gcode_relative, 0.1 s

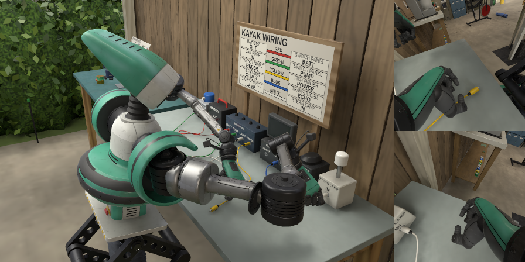R 516 -280 121, 38 19 -91, -1 -98 -20, 13, tips 17 27 106, 18 67 108, 6 43 74, -10 40 66, -21 39 59. L 332 -44 42, -38 -2 -93, -6 100 0, 13, tips 17 -27 106, 18 -67 108, 6 -43 74, -10 -40 66, -21 -39 60. Base. Camera -255 -940 805, 43 80 -42, 88 -48 -1

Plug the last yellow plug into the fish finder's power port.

T2 G91 G1 X-7.1 Y-0.1 Z-5.0 A0.0 B0.0 C2.0 S13.1
